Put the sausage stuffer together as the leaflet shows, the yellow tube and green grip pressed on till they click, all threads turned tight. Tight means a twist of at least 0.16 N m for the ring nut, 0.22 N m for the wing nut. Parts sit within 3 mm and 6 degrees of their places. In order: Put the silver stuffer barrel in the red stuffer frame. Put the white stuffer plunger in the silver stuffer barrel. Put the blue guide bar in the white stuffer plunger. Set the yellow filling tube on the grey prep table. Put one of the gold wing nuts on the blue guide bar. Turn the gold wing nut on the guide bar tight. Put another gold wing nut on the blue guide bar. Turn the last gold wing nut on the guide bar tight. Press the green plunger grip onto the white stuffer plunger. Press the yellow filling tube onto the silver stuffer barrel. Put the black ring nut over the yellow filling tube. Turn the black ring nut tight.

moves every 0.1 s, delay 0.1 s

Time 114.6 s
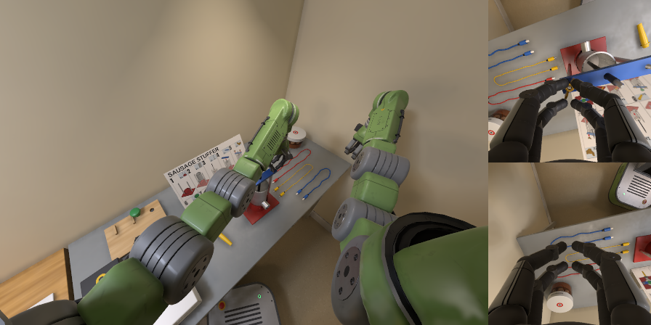C548 R630630385500600500412500452006t518489646i518511647m482511646r482489646e589578319 L535631370500600500411500453003t519510646i518491646m482490646r482510646e494582305

L498508497500440500500
L498515497501444500500
L498512497501464500500
L498504497500486500500
hold
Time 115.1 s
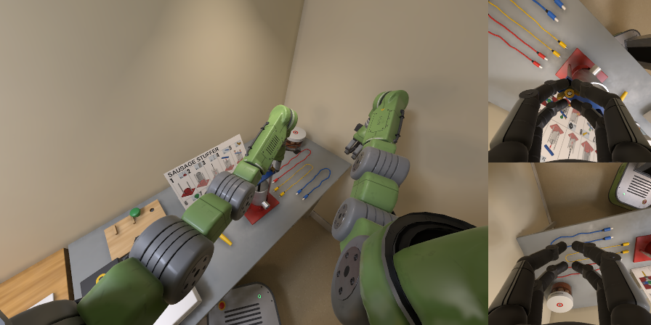C548 R630630385500600500412500452006t518489646i518511647m482511646r482489646e589578319 L535636370500600500478500402003t519510646i518491646m482490646r482510646e494585304

hold
L498500497500524500500
L498500497501547499500
L498499497500557499500
L497499497500558500500
